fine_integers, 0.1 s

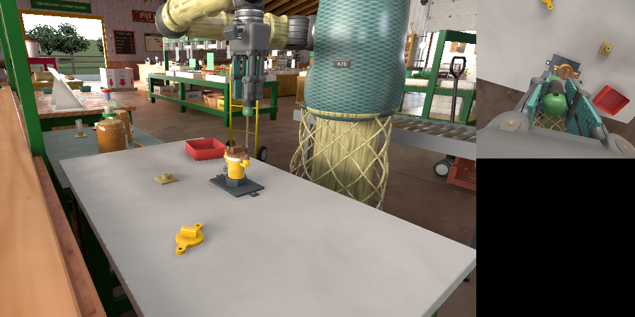R 731 -113 254, 0 0 -100, -37 -93 0, 28. Camera 1374 209 331, -84 -45 -32, -48 88 2
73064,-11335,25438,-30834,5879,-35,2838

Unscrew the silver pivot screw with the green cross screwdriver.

72982,-11281,25409,-28779,12540,-38,1512
